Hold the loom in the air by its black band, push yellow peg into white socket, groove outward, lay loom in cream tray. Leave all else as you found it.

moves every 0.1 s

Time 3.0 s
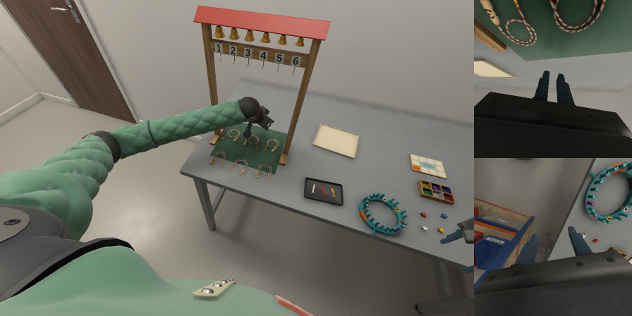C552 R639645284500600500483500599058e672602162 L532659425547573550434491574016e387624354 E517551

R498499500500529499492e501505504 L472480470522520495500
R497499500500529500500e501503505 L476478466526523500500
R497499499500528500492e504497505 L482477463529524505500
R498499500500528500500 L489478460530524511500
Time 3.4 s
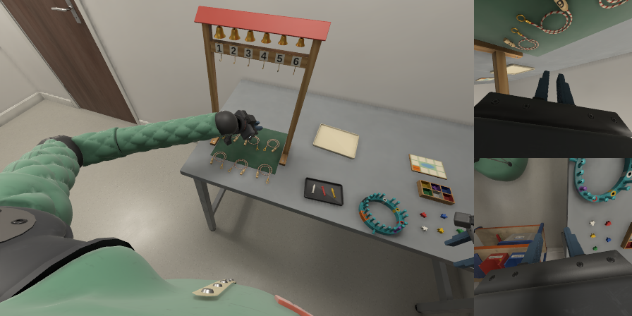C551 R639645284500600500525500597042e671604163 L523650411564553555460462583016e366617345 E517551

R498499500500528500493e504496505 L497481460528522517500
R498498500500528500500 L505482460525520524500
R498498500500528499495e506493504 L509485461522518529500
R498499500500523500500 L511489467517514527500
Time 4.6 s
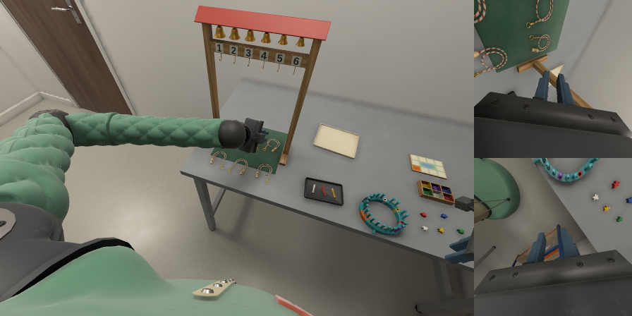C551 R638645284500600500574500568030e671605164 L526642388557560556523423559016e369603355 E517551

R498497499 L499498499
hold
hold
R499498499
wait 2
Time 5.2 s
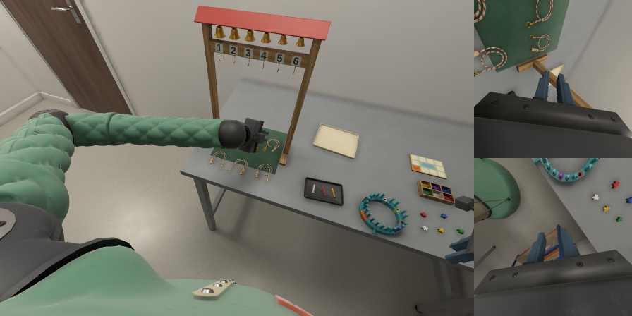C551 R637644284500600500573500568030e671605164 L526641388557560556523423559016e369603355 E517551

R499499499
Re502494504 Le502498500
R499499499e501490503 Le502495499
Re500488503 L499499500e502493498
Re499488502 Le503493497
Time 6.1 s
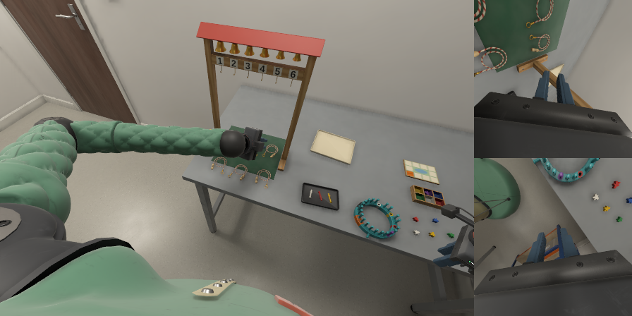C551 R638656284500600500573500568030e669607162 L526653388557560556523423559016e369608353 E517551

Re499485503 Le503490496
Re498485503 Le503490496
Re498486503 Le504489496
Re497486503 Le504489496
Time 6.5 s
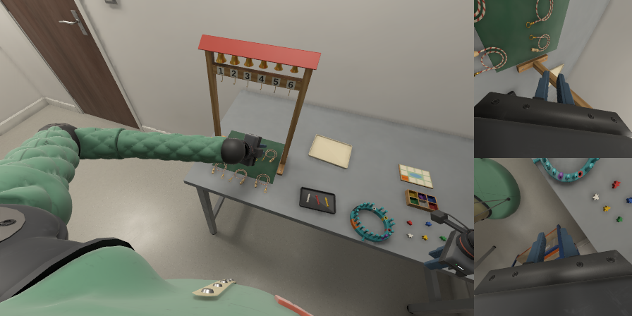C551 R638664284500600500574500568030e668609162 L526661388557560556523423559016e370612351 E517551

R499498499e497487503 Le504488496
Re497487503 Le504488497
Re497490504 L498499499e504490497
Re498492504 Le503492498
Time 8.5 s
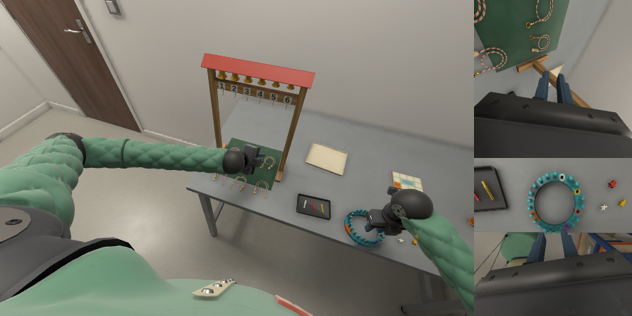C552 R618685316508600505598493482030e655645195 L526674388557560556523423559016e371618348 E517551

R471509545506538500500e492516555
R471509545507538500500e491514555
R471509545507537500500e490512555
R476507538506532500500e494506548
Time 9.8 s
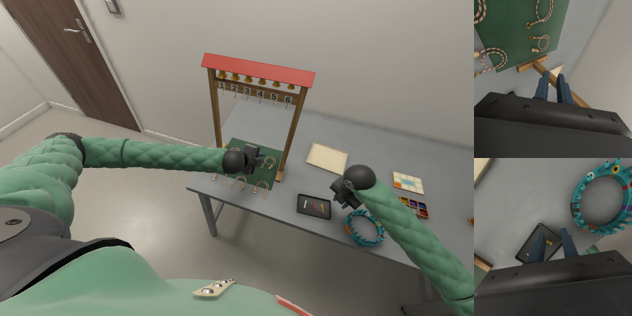C552 R602691343514598510558500419030e652650225 L526674387557560556523423559016e371618347 E517551

hold
hold
hold
Re503495506
Re513485510
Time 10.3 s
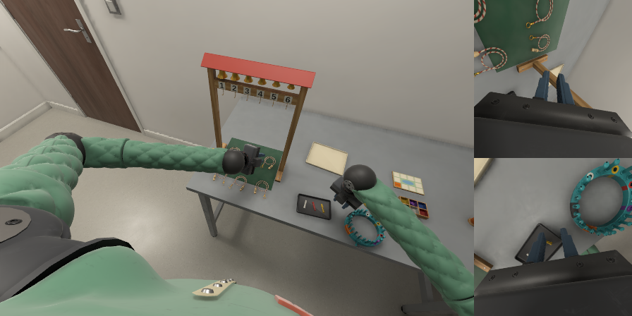C552 R602691343514598510558500419030e652650226 L526674387557560556523423559016e371618347 E517551

Re520478514
Re521476515
Re520475516
Re519474516
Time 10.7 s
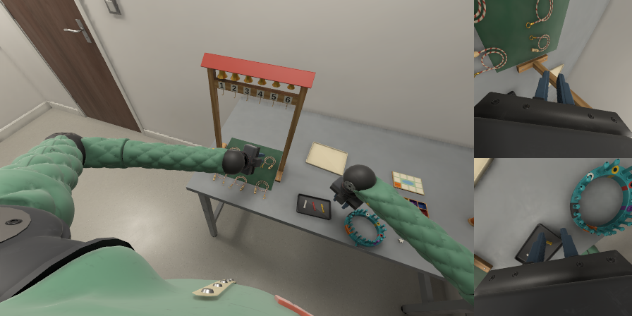C552 R602691343515598510558500419030e661639230 L526674387557560556523423559016e371618347 E517551

Re517476516
Re516475516
Re514476516
Re513476516
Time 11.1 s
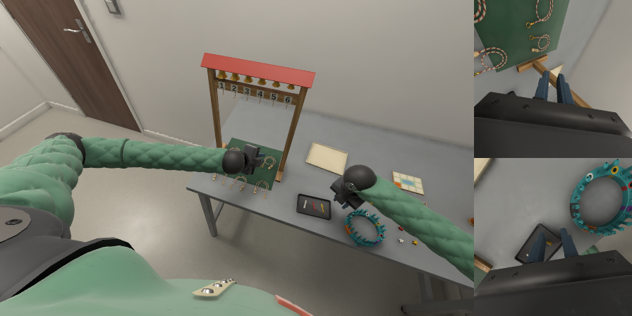C552 R602691343515598510558500419030e668629235 L526674387557560556523423559016e371618347 E517551

Re512477516
Re511477516
Re510478517
Re509478516
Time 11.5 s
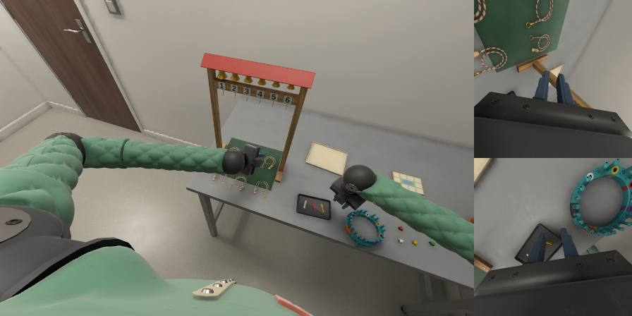C552 R602691343515598510558500419030e674619240 L526674387557560556523423559016e371618347 E517551

Re508478517
Re507478517
Re507478517
Re506478517
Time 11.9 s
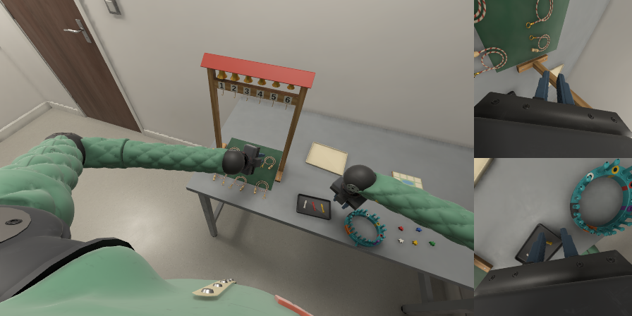C552 R602691342515598510558500419030e677609246 L526674387557560556523423559016e371618347 E517551

Re505479517
Re504480517
Re503479518
Re503478518
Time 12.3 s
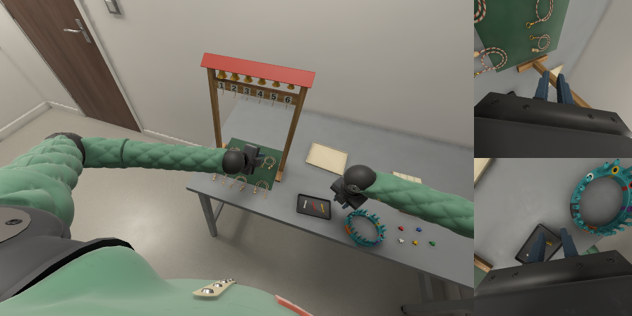C552 R602691342515598510558500419030e680600252 L526674387557560556523423559016e371618347 E517551

Re502478518
Re501480518
Re501478519
Re500478520
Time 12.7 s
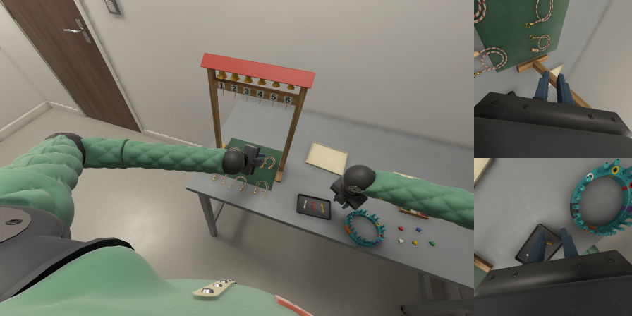C552 R602691342514598511558500419030e681590258 L526674387557560556523423559016e371618347 E517551

Re499478520
Re498478520
Re498477520
Re497482518
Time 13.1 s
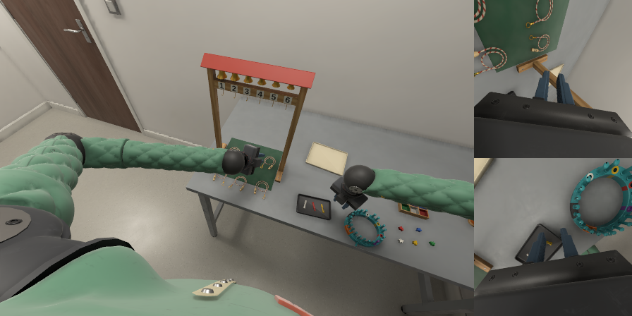C552 R602691342514598511558500419030e681580264 L526674387557560556523423559016e371618347 E517551

hold
hold
R500499498
hold
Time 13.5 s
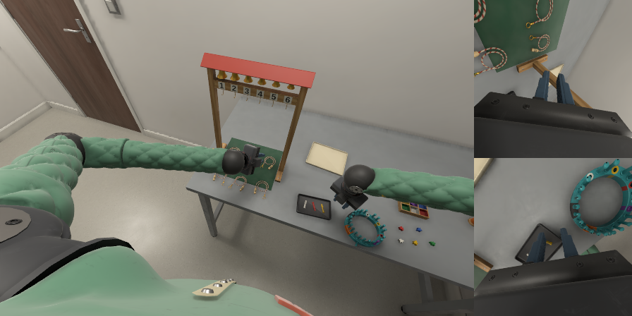C552 R602691342514598510558500419030e681578266 L526674387557560556523423559016e371618347 E517551

hold
R505498497502500497500
R511497494504500494500
R517496491507500490500
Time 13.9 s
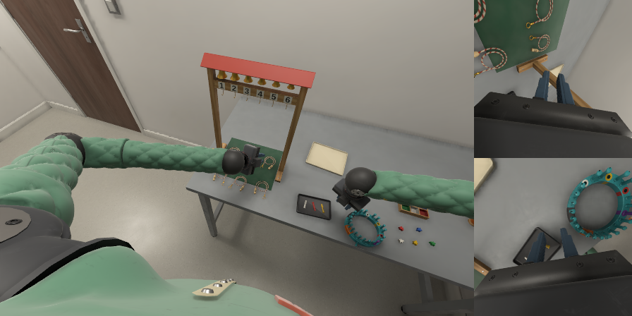C552 R605690341520597514558500419030e682578264 L526674387557560556523423559016e371618347 E517551

R521495490509500487500
R523494489510500486500e503500492
R522495489510500486500e503500493
R519502491509500488500
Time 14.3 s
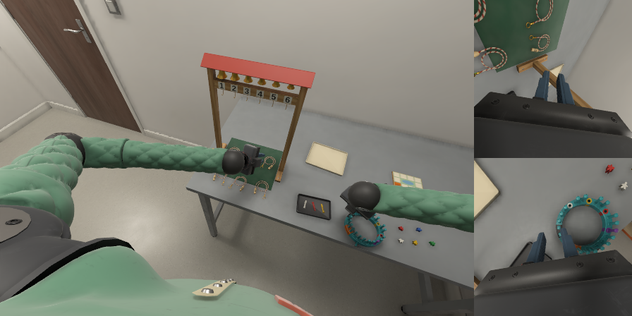C552 R615689337538589527558500419030e684578259 L526674387557560556523423559016e371618347 E517551

R513511493506500491500
R508522496504500495500
R502529498e492516511
R499530499500500499500
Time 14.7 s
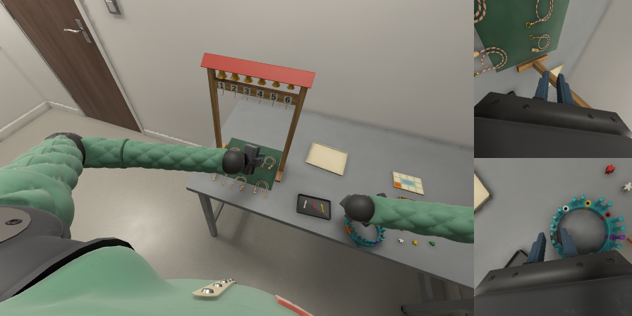C552 R617699336543585531558500419030e682583259 L526674387557560556523423559016e371618347 E517551

R499528499
R500519499
R499509499
R499502499
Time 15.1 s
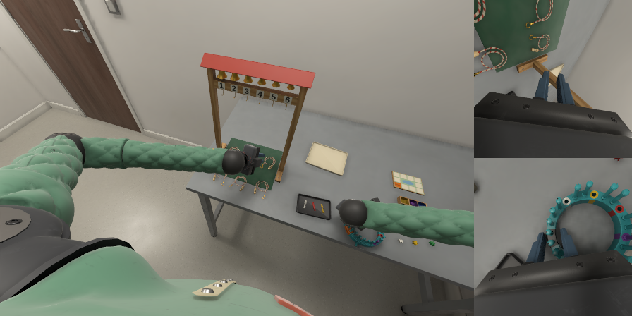C552 R618706336543585530558500419030e680588261 L526674387557560556523423559016e371618347 E517551

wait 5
R499498500
hold
hold
hold
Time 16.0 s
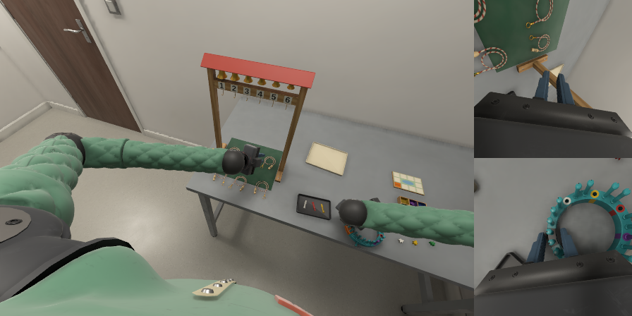C552 R617706336543585530558500419030e680588262 L526674387557560556523423559016e371618347 E517551

R499499499500500500470
hold
hold
hold
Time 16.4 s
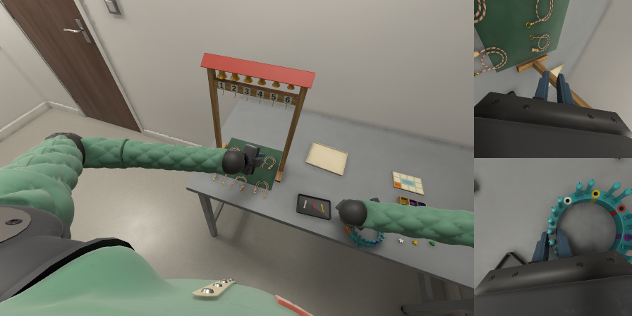C552 R617706336543585531558500419016e680588262 L526674387557560556523423559016e371618347 E517551

R499493499
R499485499e501492503
R498475504500498500500e503486502
R497466512500495500500e503483503
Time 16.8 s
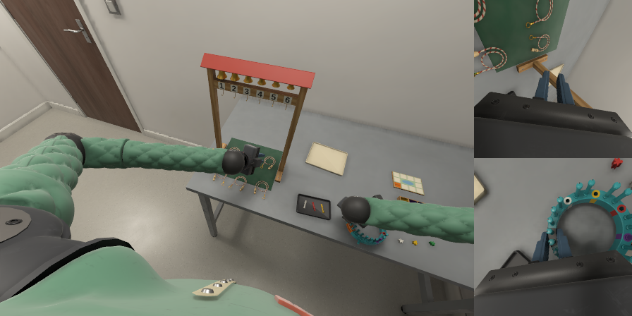C552 R617700337542585531560500420016e681585261 L526674387557560556523423559016e371618347 E517551

R494465524500490500500e502482507
R493472538500484500500e498482516
R491479547500478500500e496482520
R489482551500472500500e495481521
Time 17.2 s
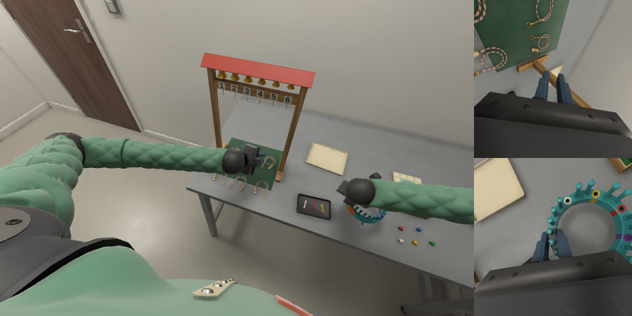C552 R614689353533585541578500438016e682577265 L526674387557560556523423559016e371618347 E517551

R490483546500468500500e496479517 L503500496500501502500
R491484538501466500500e499478510 L509501488499504506500
R494484530501464500500e503483499 L518502479499507510500
R496486523500464500500e504489494 L526504472499509514500
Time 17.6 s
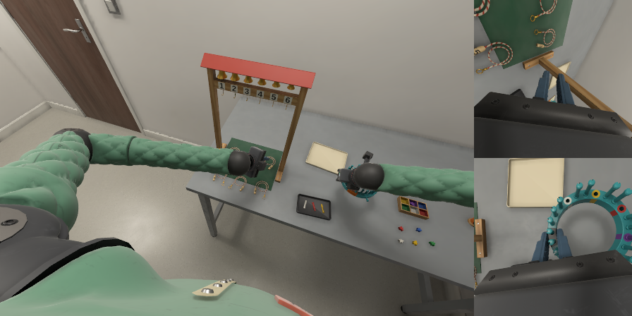C552 R611683368510585552598499482016e682568267 L531675381554566552535426558016e376617350 E517551

R499487517500464501500e506492488 L530506468499510517500
R501487513500464501500e503481497 L532506468498511518500
R503488509500466500500e499468509 L530507470497511517500
R503490506500471500500e494459521 L526507474497511514500
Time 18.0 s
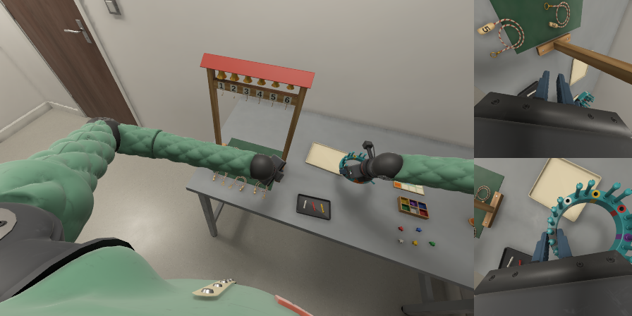C552 R611679374484585550595500531016e683560265 L544678369544579542560439552016e394616362 E517551

R503491504500475500500 L521506478498510512500
R503491503500479500500e488461527 L518505481498508511500
R503493501500483500500e487468526 L517505483498507509500
R503495499500486500500e487475524 L516504484497507508500
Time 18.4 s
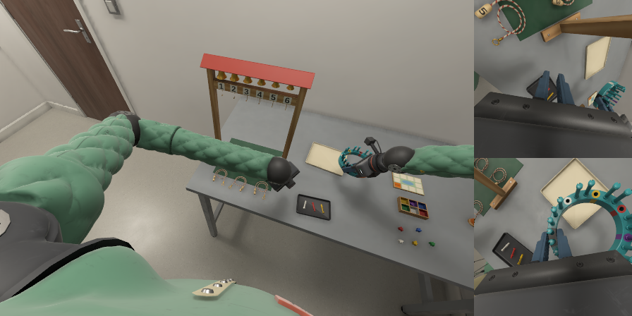C552 R613677375470585544583501556016e680546271 L552682361537586535574450546016e409614367 E517551

R504495500500487499500e489484520 L515504485497507508500
R503495500500487499500e499506503 L516504486498507508500
R502495500500485499500e509531485 L517505486498508507500
R504495498500483500500 L518506485497508508500
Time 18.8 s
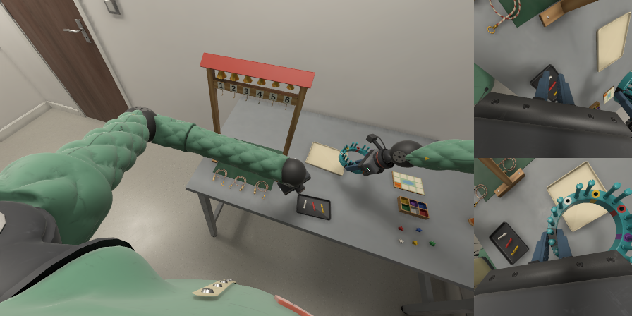C552 R615675375462585536570500572016e680544271 L559684356530591528583460539016e421612371 E517551

R506494499500482500500 L519506484497509509500
R509491501501477500500 L524507482496511510500
R511492501501471500500 L527511480494512511500
R514491501500467501500 L531513479493514512500
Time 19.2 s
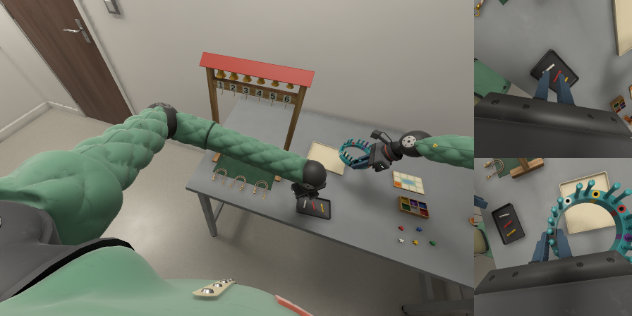C552 R619673376452585521540500592016e683557264 L569688348519596518593476527016e437611373 E517551

R516490503500465500500e492521517 L533514478493515512500
R517490504501465500500e489513524 L534514479493516511500
R518490504501465500500e486510531 L534514480492516511500
R515493502500470500500 L529513483493514510500
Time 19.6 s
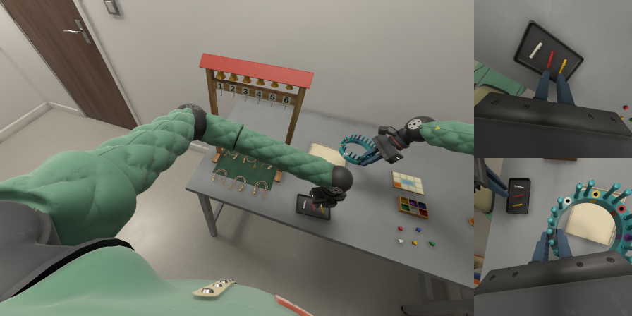C552 R626671378446584496492500600016e680562269 L583695340505600504600494506016e459611372 E517551

R512494502500476499500 L522509486494510508500
R507495501500485499500 L512504491497506504500
L503500497499502501500
L499498499
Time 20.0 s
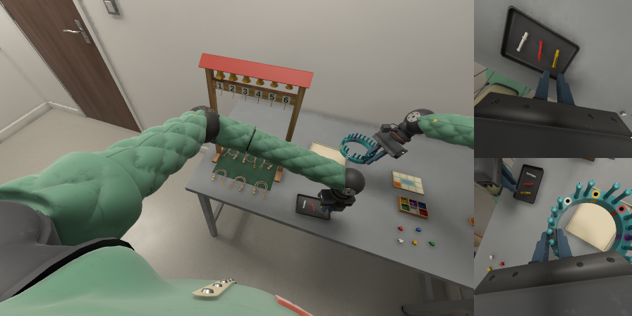C552 R629670378449585486475500597016e677563274 L588697337500600500600500499016e469612369 E517551

hold
hold
hold
hold
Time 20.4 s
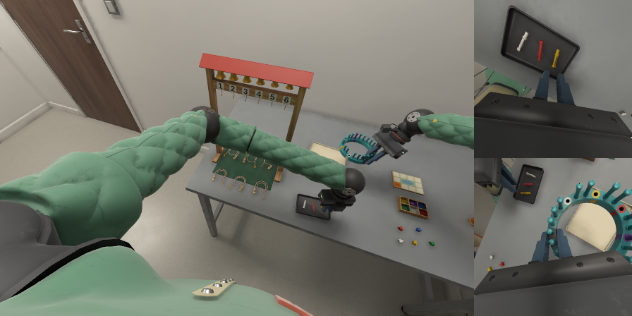C552 R629670378449585486475500597016e678563274 L588697337500600500600500499016e470612369 E517551

R498498500
hold
hold
hold
hold
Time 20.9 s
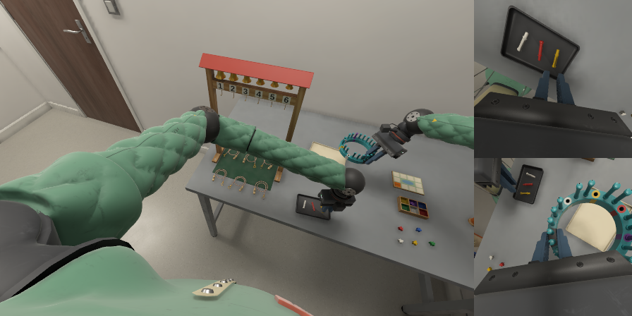C552 R629670378449585486475500597016e678563274 L588697337500600500600500499016e470612369 E517551

L499510499
L499520498500501500500
L498521498
L499513500
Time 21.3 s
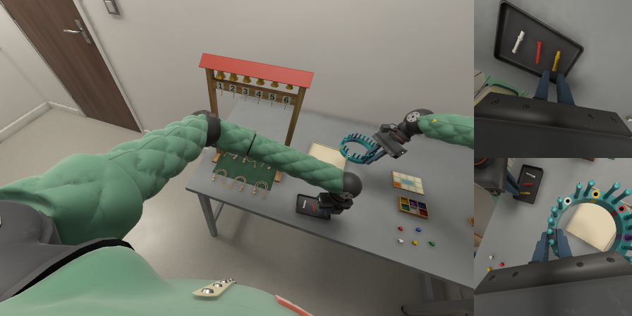C552 R629670378449585486475500597016e677563274 L588704337500600500600500498016e470615368 E517551

L499509499
L499506499
L499503499
hold
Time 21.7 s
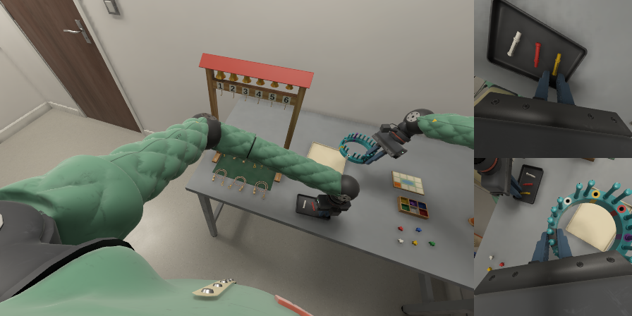C552 R629670378449585486475500597016e678563274 L588707337500600500600500498016e470617367 E517551

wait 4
L498498499
hold
hold
hold
L499498499500500500484
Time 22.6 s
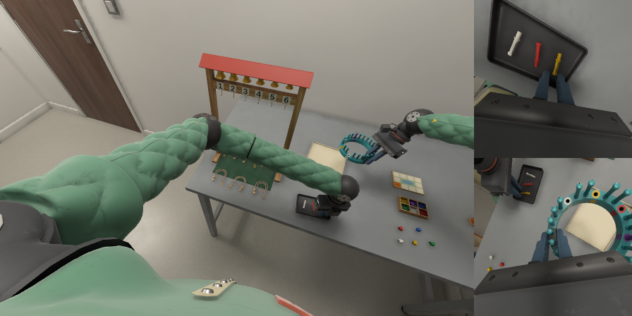C552 R629670378449585486475500597016e678563274 L588707337500600500600500498016e470617367 E517551

hold
hold
hold
L498493499
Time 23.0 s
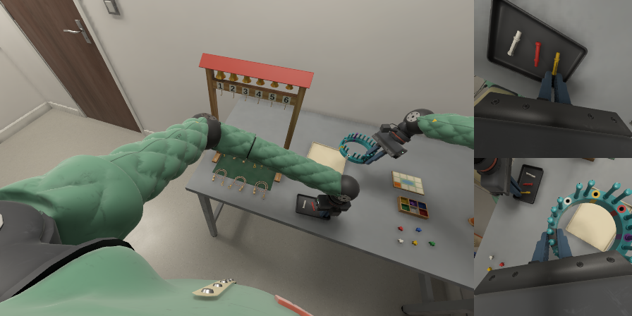C552 R629670378449585486475500597016e678563274 L588707337500600500600500498007e470617367 E517551

L498484499
L500474502502496497500
L503467507504488494500
L506466512507480490500
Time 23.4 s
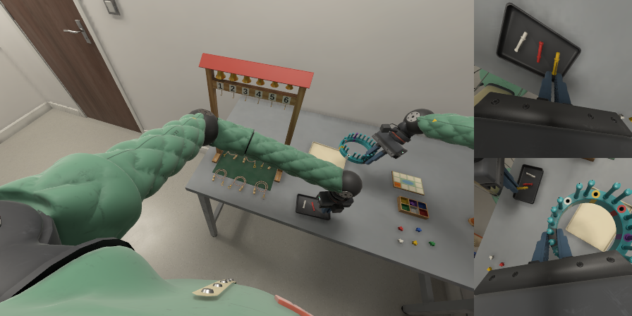C552 R629670378449585486475500597016e677563274 L588698338504600503600496505007e467614369 E517551

L509471517509474486500e490500503
L510476519511471483500
L511477521511469482500
L511477520510469481500
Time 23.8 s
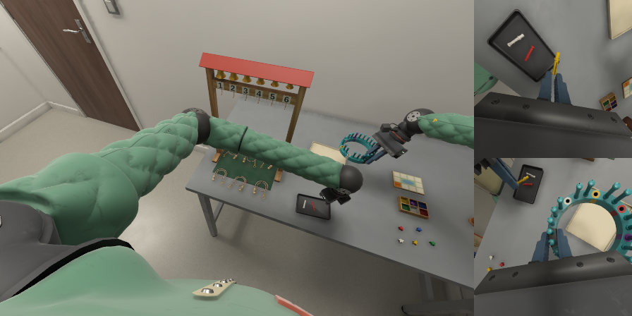C552 R629669378449585486475500597016e678563274 L593687346521595521587472541007e462615369 E517551

L511477521508470479500
L510476520507472476500
L509476520506473475500
L509476519505475474500
